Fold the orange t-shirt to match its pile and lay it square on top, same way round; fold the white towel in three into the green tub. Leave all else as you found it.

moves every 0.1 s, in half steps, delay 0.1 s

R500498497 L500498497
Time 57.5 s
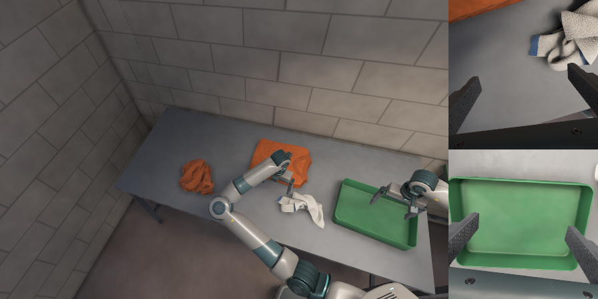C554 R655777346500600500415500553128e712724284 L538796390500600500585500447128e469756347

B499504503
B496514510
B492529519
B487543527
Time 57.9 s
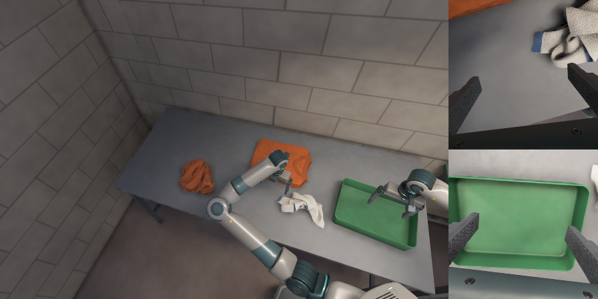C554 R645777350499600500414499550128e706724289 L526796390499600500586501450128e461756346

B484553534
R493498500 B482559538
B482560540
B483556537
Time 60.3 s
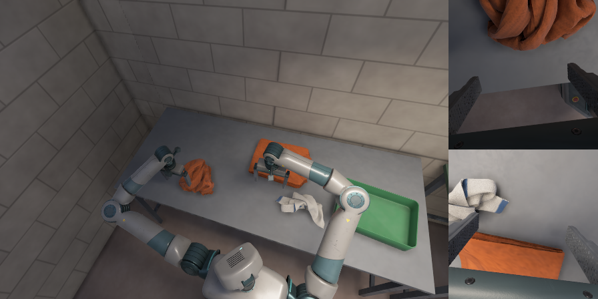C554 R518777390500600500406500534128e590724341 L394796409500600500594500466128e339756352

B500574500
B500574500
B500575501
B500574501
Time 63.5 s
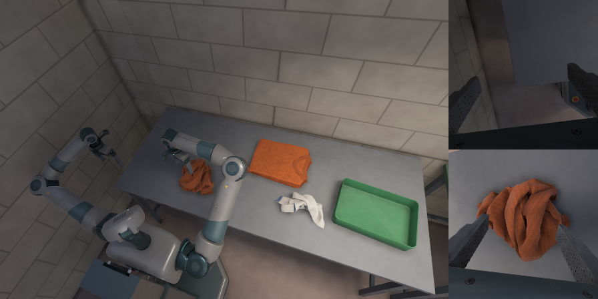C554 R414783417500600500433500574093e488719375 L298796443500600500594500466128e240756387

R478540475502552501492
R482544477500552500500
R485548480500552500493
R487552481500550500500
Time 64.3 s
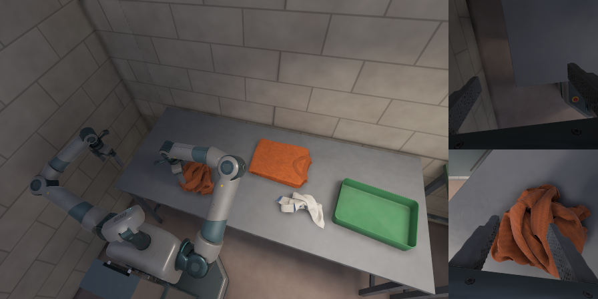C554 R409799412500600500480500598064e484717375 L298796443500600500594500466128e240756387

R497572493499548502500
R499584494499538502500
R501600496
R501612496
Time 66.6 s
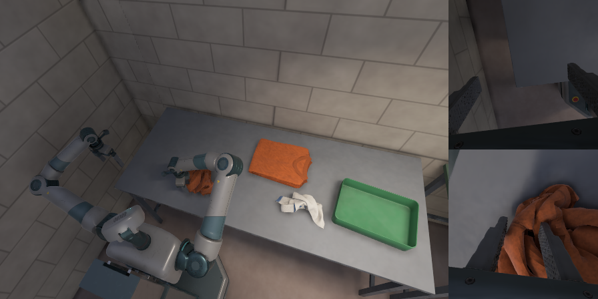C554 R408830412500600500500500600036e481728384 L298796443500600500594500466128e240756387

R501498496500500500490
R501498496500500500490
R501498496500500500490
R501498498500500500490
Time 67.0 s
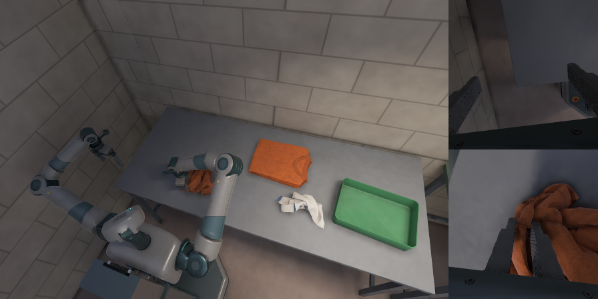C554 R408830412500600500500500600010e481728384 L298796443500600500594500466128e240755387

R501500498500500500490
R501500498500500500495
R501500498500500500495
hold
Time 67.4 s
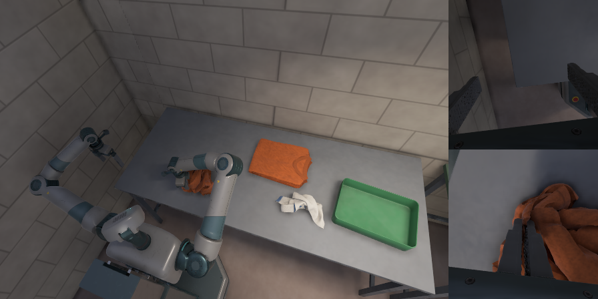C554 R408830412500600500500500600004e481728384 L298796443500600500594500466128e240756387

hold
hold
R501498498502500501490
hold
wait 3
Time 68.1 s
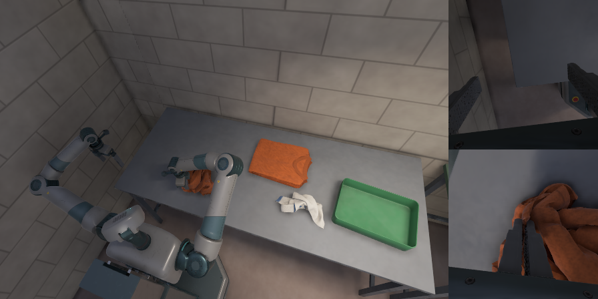C554 R408830412500600500500500600004e482728384 L298796443500600500594500466128e240756387

R501498496
hold
R501496496
hold
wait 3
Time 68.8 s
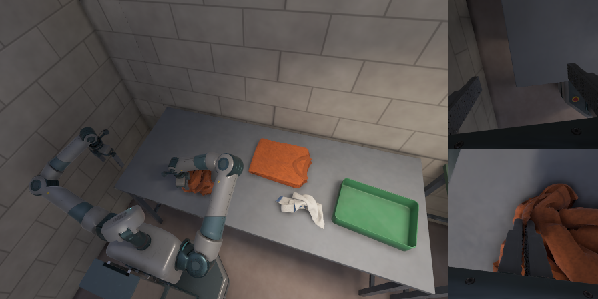C554 R408830412500600500500500600004e482728384 L298796443500600500594500466128e240756387

L502496497
R501492498e493494503 L502490497e502492501
R501484498e493486503 L502482497e502484501
R501474498e495476504 L501472498e502474501
R501464496e498468503 L500464497e502466501
R501456496e498460503 L500456497e502456501
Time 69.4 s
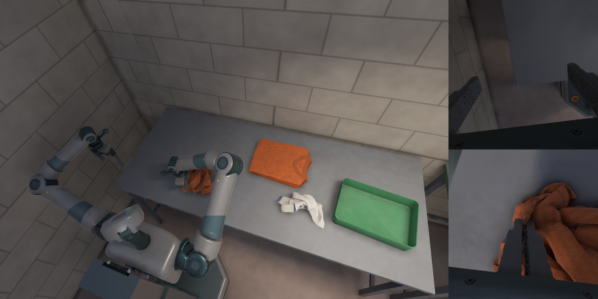C554 R408826412500600500500500600004e481725384 L298792443500600500594500466128e240752387

R501448496e498452503 L500448497e502448501
R501440498e498446503 L502438497e502440501
R501430498e497440500 L502430497e503434502
R501426498e498438499 L502424497e503432502
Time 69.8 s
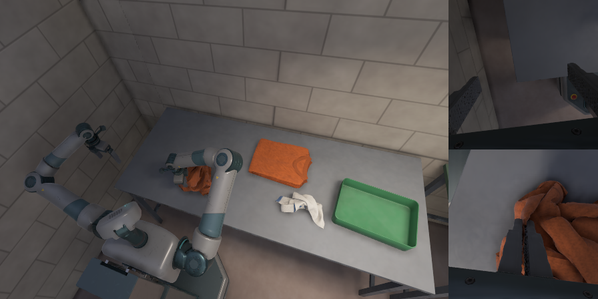C554 R408818412500600500500500600004e481716384 L298785443500600500594500466128e240744387

R502430497e497440500 L502430497e503436502
R502432497e499442502 L501432498e503438502
R502438497e498444503 L501436498e502440501
R501438498e498444503 L501438498e502440501
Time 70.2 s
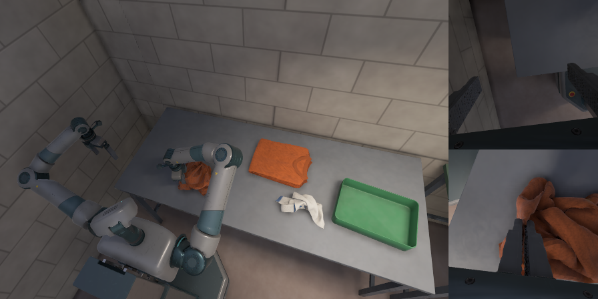C554 R408808412500600500500500600004e482707383 L298774443500600500594500466128e240735387

R500438497e495444504 L502438497e502438501
R500440497e495444504 L501440496e502440501
R501438496e495444504 L501438496e502440501
R502440497e497444505 L501440496e502440501
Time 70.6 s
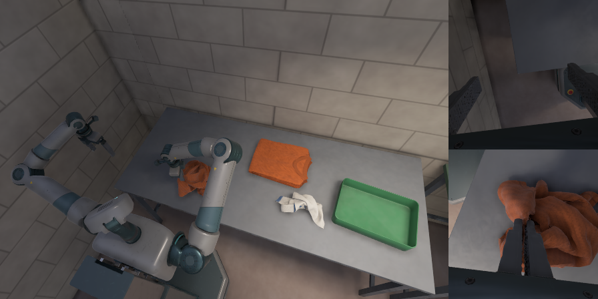C554 R408798411500600500500500600004e482698383 L298764443500600500594500466128e240726387

R502438497e498442503 L501438498e502438501
R501436498e498442503 L501436498e502436501
R501438498e498442503 L501436498e502438501
R501434498e498442503 L502434497e502436501
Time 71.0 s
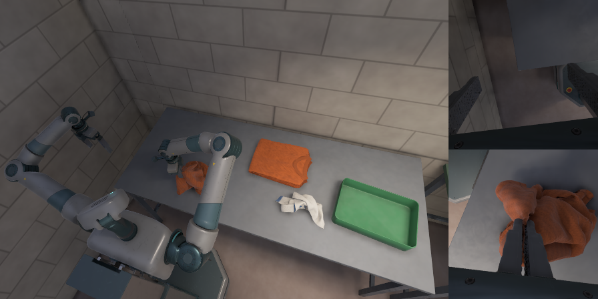C554 R408790412500600500500500600004e482688383 L298756443500600500594500466128e240716387

R502436497e498442503 L502436497e502438501
R502438497e497442505 L502436497e502438501
R501436496e495442504 L502436497e502436501
R501438496e495442504 L501436496e502438501
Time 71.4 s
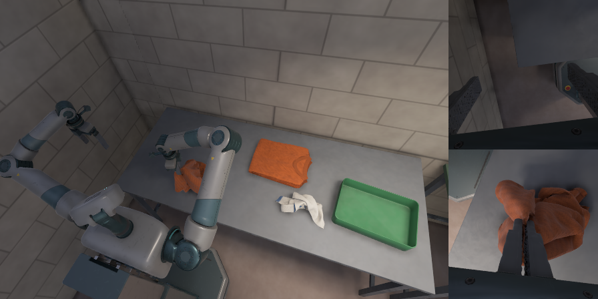C554 R408779412500600500500500600004e482679383 L298746443500600500594500466128e240707387

R500438497e495444504 L501438496e502438501
R501436498e496444502 L501436496e502438501
R501442498e497446505 L502440497e500442503
R502438497e498444503 L502438497e500440503
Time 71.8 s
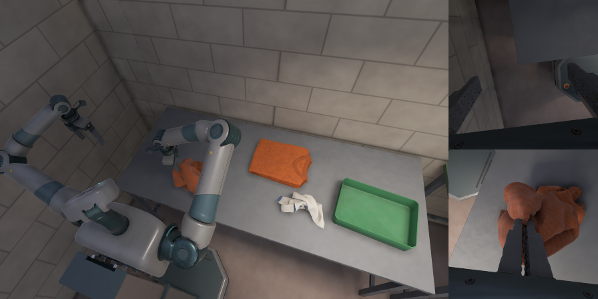C554 R408770412500600500500500600004e482670383 L298737443500600500594500466128e240698387

R502438497e498442503 L502438497e500438503
R502434497e496440502 L501434498e502436501
R502436497e496442502 L501436496e502438501
R501438496e496444502 L501436496e502438501
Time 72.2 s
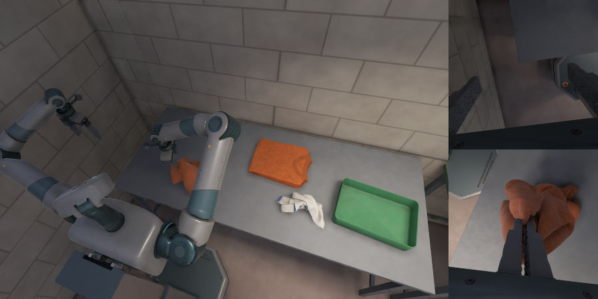C554 R408762412500600500500500600004e482661383 L298728443500600500594500466128e240689387

R501442496e497448505 L501442496e502442501
R501438496e497446505 L502438497e502440501
R502438497e497444505 L502438497e500438503
R501434498e496440502 L502434497e503434502
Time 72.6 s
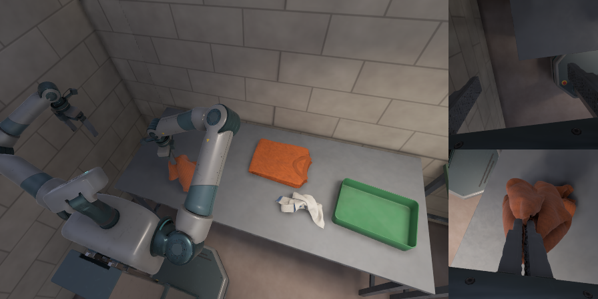C554 R408753411500600500500500600004e482652383 L298720443500600500594500466128e240680387

R502438497e496442502 L502436497e502438501
R502438497501500498500e496444502 L502438497e502440501
R502440497e495446504 L501442496e500442503
R502440497e497446505 L501440496e500440503
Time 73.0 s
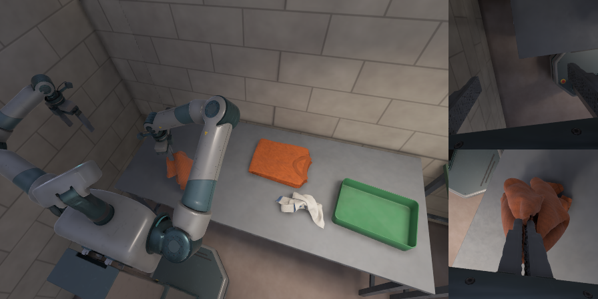C554 R408743412500600500500500600004e482643383 L298709443500600500594500466128e240671387

R500438497e497444505 L501438496e500438503
R501440496e498442503 L502438497e500438503
R501442496e497444505 L502442497e500440503
R502450497e497448505 L502450497e499444502
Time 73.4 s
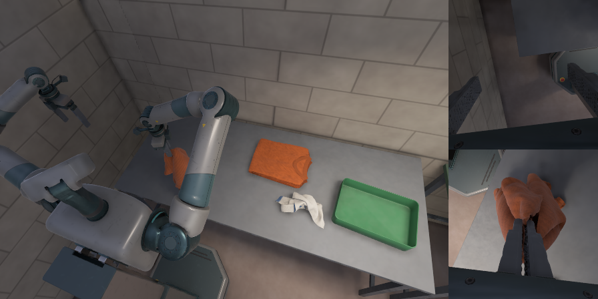C554 R408734411500600500500500600004e481634383 L298701443500600500594500466128e240662387

R502458497e497458505 L501460496e499454502
R502470497e497470505 L501470496e500466500
R501478498e498482503 L501478496
Re498492503
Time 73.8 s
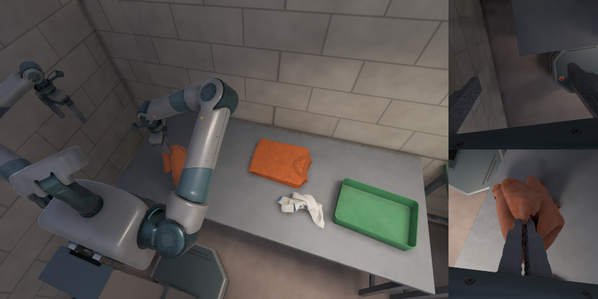C554 R408730412500600500500500600004e481628384 L298697443500600500594500466128e240656387

hold
L502494497
hold
hold
L502498497
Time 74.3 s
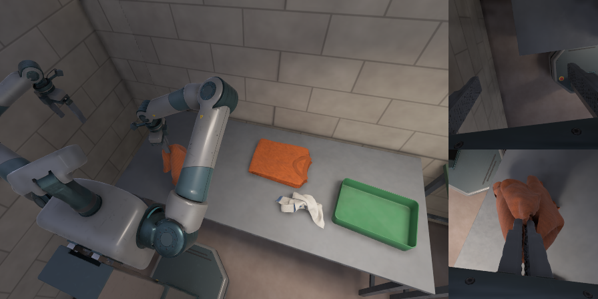C554 R408730412500600500500500600004e481628384 L298696443500600500594500466128e240655387

R505486496502500501500 L508502496498500496500
R510474500506500502500 L513508495497500490500
R518454503512500504500 L525516493494500481500e497528505
R524436504518500505500 L535524493491500474500e494542505
R530416506523500506500 L547532492488500465500e492550504
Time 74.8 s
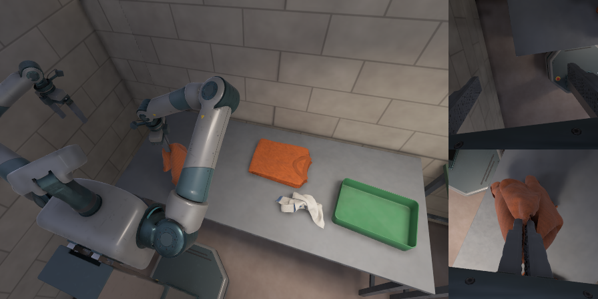C554 R410726412499600504500496600004e485624381 L300698443506600498594494466128e239659387

R535400510527500507500 L556538490487500459500e492554501
R541390512530500506500 L560542491485500455500
R541386512531500507500e559446417 L561544489483500454500
R541384512533500509500e558452414 L561544489482500453500
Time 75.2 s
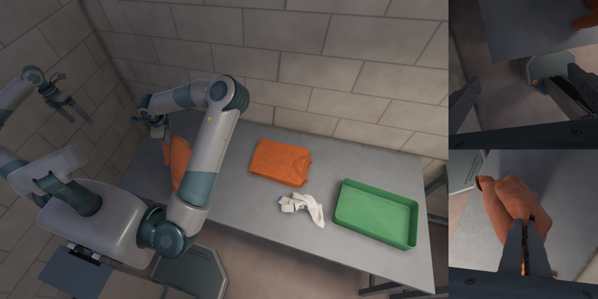C554 R415712414495598517500483598004e493616369 L308704442526596490590473467128e237667387

R541384512533500509500e558458414 L563542490483500451500
R542384513533500509500e557466415 L562542492483498451500
R542384513530500509500e556472417 L562540492485498452500
R542384513530500509500e553478417 L562540492485498452500
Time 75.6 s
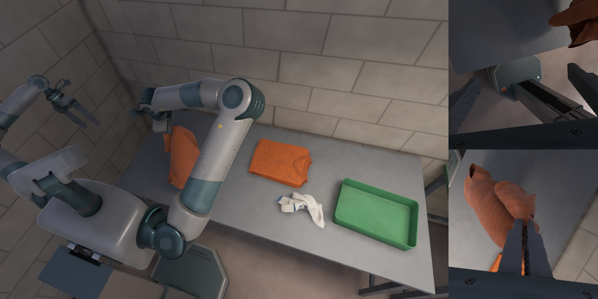C554 R421695417491594534501466594004e502610356 L317711441549585482580448471128e236672385

R541382512531500507500e552482419 L559538493485500452500
R541382512533500509500e549488420 L559538493485500452500
R542382510533500509500e547492423 L559536493485500452500
R542382510533500509500e547496426 L559536493485498452500e505518513
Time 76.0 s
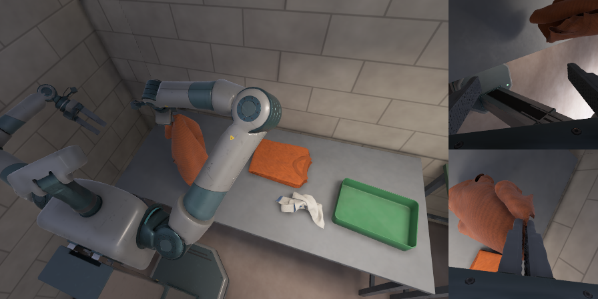C554 R427677419487587548503452588004e510608343 L326717441568569475565427476128e236675385

R544380511533500509500e545500429 L558536494485498452500e511516520
R544380511533500509500e542504434 L556536493483498451500e513518526
R541384512531500507500e536506438 L558538494483498451500e517518534
R531408507525500506500 L545530495486498461500e516516533
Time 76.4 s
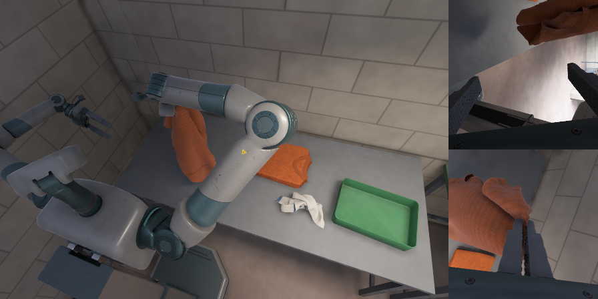C554 R433660421483577562506438578004e517608332 L334723440582548469545412483128e237677388

R522436503517500504500e514504473 L531520497491498474500e513518524
R514458500512500504500 L518512498494498484500e510516514
R511470498 L512506496497500490500e508516510
R510474497508502503500e505506493 L511504495497500490500e506518509
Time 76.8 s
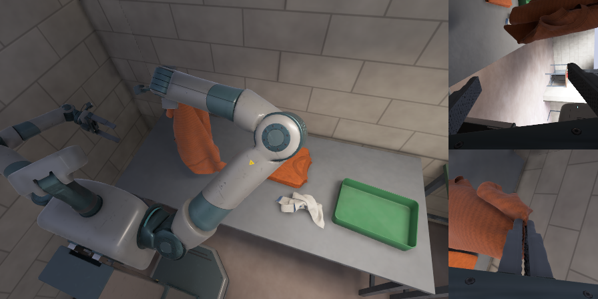C554 R436650422481570569507431572004e520608328 L339727440589534468532406488128e239680390

R511476498506502502500e506502492 L512502496e506520509
R510476500509500501500e506500492 L515504496497500493500e506526509
R510476500 L515504496497500493500e509530509
R508478499507500500500 L513506495497500490500e507536505
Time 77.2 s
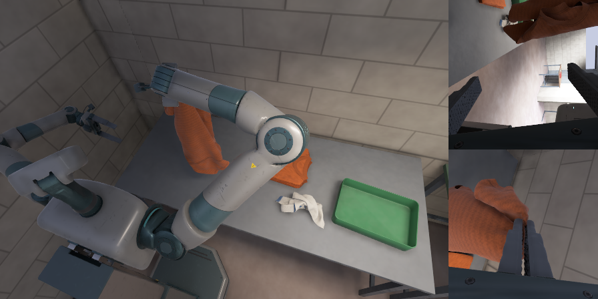C554 R437646423481568571508429570004e520609326 L341727440590530467528404490128e239683391

R510478497506500502500 L511504495497500490500e507538505
R508476499508500503500 L508506496497500490500e504540501
R511470498508500503500 L510506497495500489500e506544502
R513464499510500502500 L512508496495498487500e507556500
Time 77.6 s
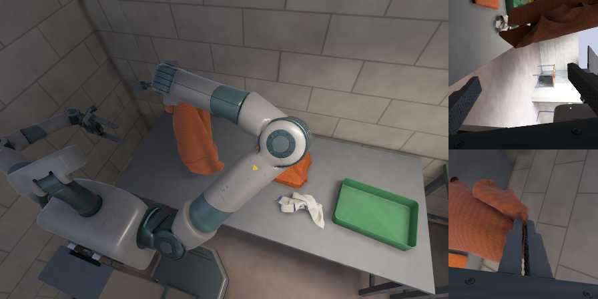C554 R439643423480565573509426567004e521609324 L343729440591524466523403492128e240689391

R516460499510500502500 L515510496494498484500e508562499
R516458499512500504500 L518510495494498484500e510564497
R514458500512500504500 L518510495494500484500e513566499
R514458500512500504500 L518510495494500484500e514564500
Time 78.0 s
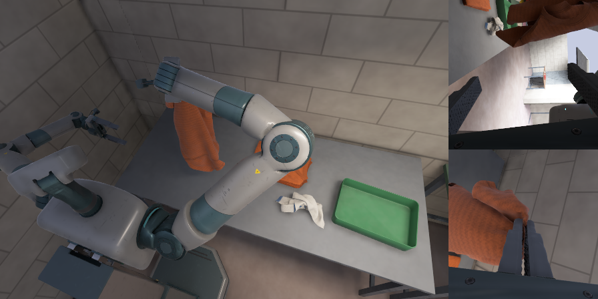C554 R441638424479561576510424564004e523610322 L345730440593517466516401494128e241697391

R513468499 Le513552502
hold
hold
hold
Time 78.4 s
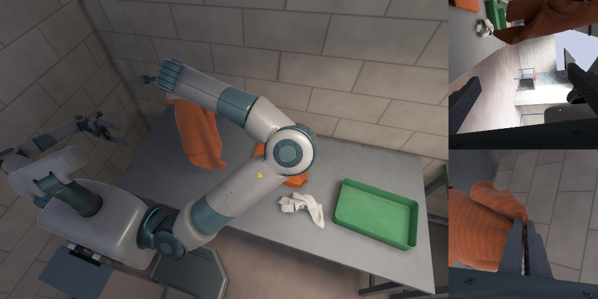C554 R442633424478558579511421561004e524610321 L346731440593510466510401497128e242703391

hold
hold
hold
hold
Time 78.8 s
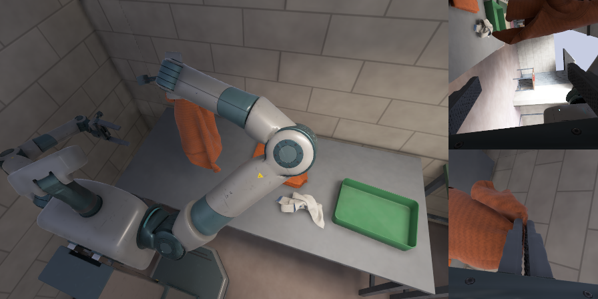C554 R442633424478558579511421561004e524610321 L346732439593510466510401497128e242703391

hold
hold
hold
hold
